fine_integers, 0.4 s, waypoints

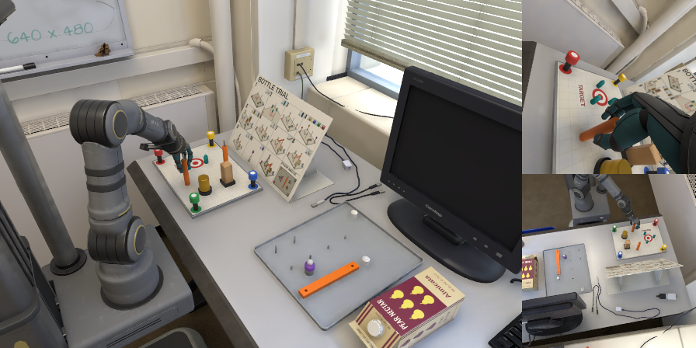R 341 324 825, 0 0 -100, 74 67 0, 25, tips 12 20 105, 20 58 105, 5 58 105. Base. Camera 18 -670 1541, 43 68 -60, 84 -54 -1
34085,32375,82491,12733,28678,46,2529,1248,2034,10482,2033,5810,10549,509,5836,10516,0,0,0

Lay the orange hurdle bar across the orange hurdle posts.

34322,32048,87830,12810,28680,43,2569,1251,1958,10486,2033,5941,10549,506,5902,10514,-12,10,-1
